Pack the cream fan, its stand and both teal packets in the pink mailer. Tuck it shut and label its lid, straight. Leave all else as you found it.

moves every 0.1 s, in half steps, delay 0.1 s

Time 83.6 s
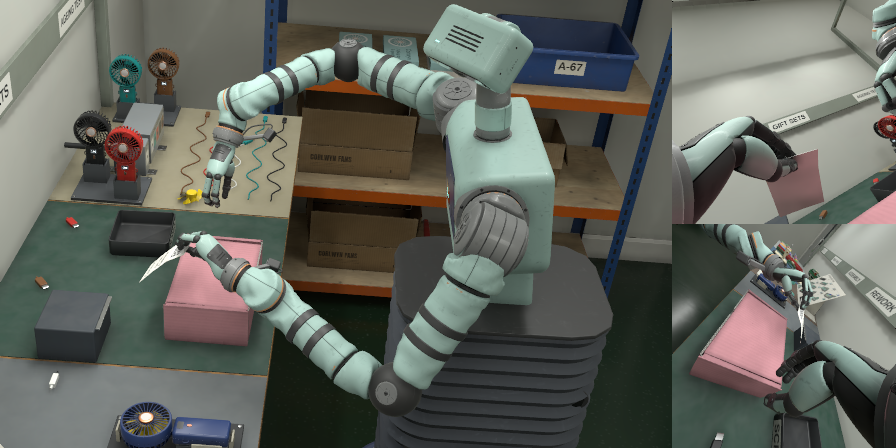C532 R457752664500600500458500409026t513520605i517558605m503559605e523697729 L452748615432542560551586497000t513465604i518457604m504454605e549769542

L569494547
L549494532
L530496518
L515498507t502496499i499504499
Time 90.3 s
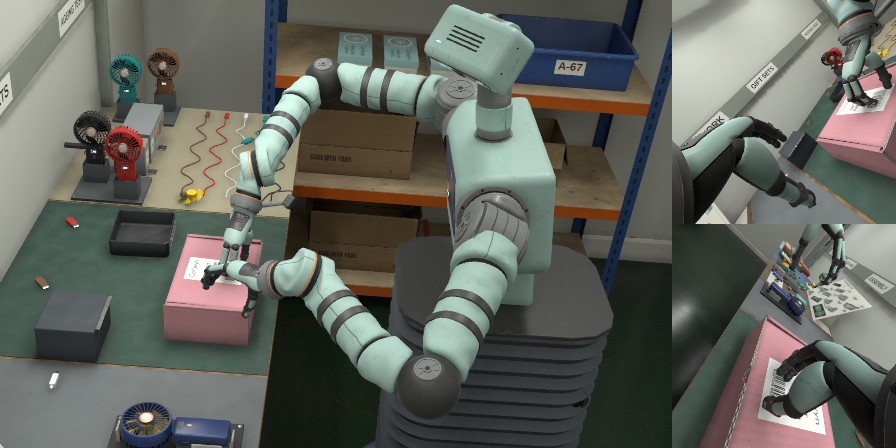C532 R470769625500600500458499409032t513517605i518561605m503562605e510700709 L470747572463590520580543458070t512502605i518420606m504419605e549722494

hold
R505488506m501498500e500488500
R503456509e502468507
R501438523499504502500t500494500i500506500m500505500
R501446549497514503500t500489500i500512500m499512500
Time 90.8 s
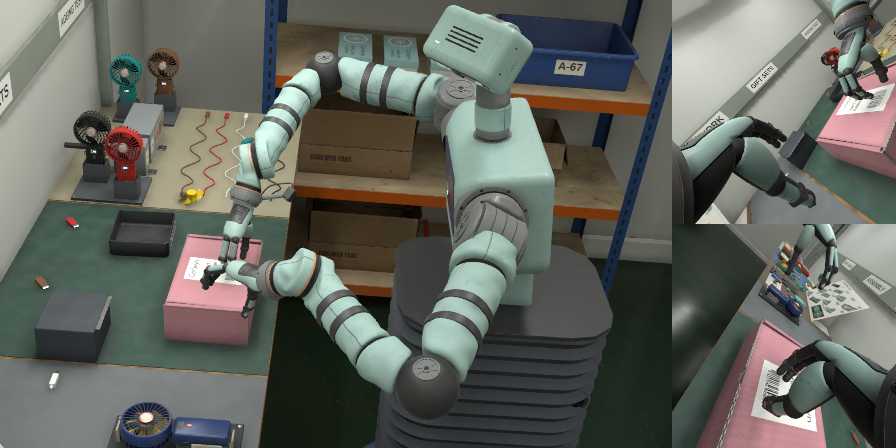C532 R470760629499600499456499410036t513515605i518564605m504563606e511694711 L470747572463591520580542458070t512502605i518420606m504419605e549722493

R501458571492522504500t500484500i500516500m499517500
R500468588492524504500t500485500i500515500m500515500
R498474594494526505500i500509500
R498476594494526506500
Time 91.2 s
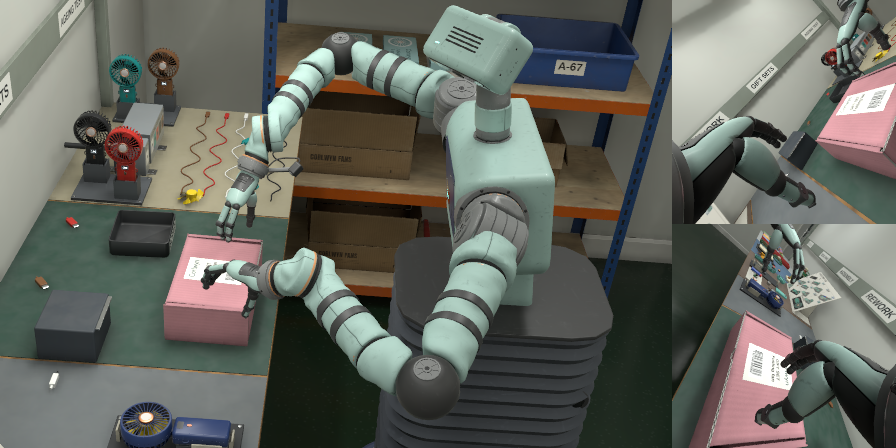C532 R469754645495600495442493419067t513499605i518580605m504579606e521689726 L470747572463590520580543458070t512502605i518420606m504419605e549722493

R498476592492526506500
R501474590492526506500
R500476586494524505500
R499478577494522505500e547486531
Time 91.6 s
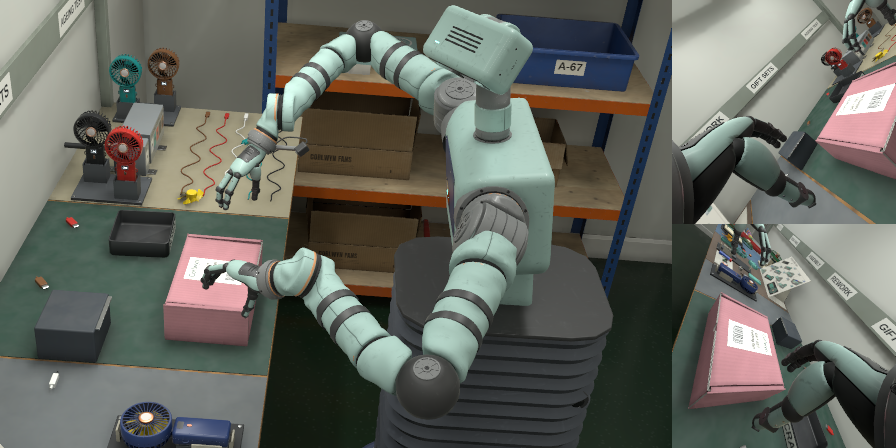C532 R468749667489599490426485434070t513498605i518580605m504581606e534687739 L470747572463590520580543458070t512502605i518420606m504419605e549722493

R498482560495518503500e537486522
R501488538497510501500
R500492519499506502500
R502496507
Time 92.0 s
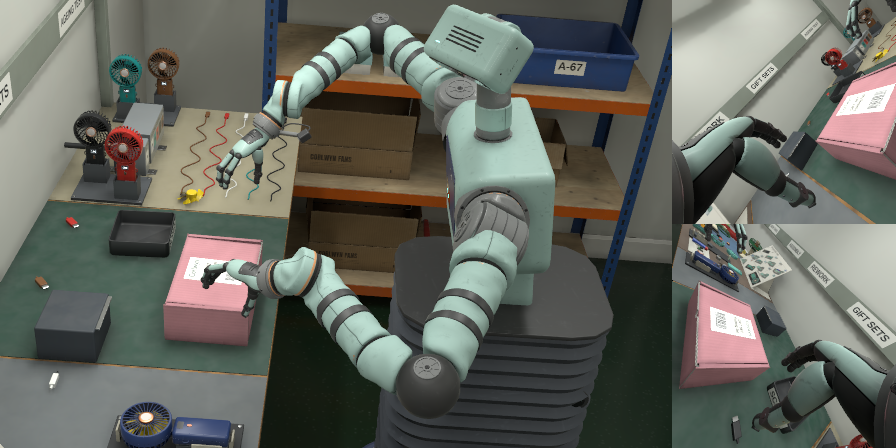C532 R467747675486598489422483440070t513498605i518580605m504581606e541685743 L470747572463591520580543458070t512502605i518420606m504419605e549722494

hold
hold
hold
hold
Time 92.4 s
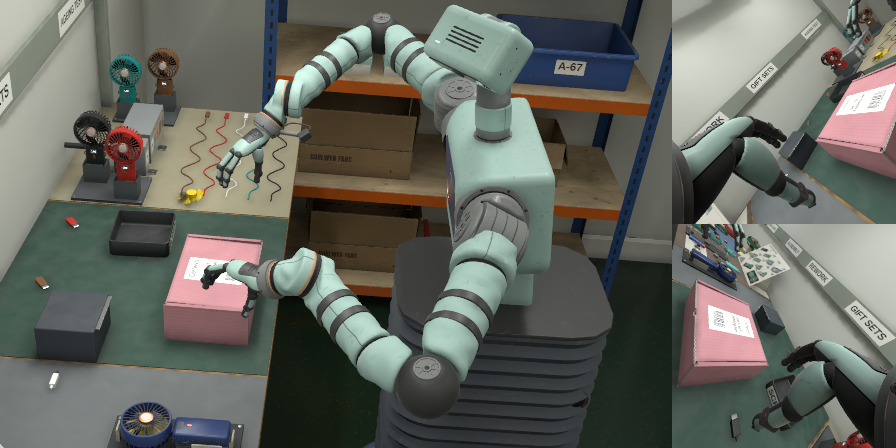C532 R467747675486598489422483440070t513498605i518580605m504581606e541685743 L470747572463591520580543458070t512502605i518420606m504419605e549722494

hold
hold
hold
hold
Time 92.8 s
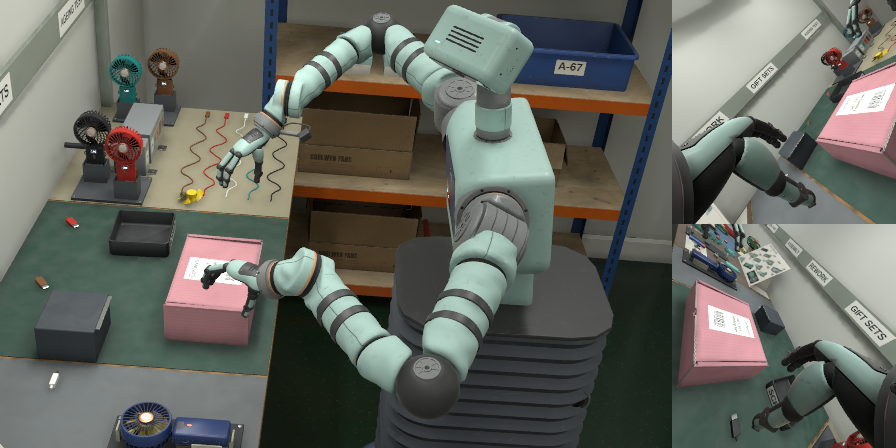C532 R467747675486598489422483440070t513498605i518580605m504581606e541685743 L470747572463591520580542458070t512502605i518420606m504419605e549722494

hold
hold
R502498501
done
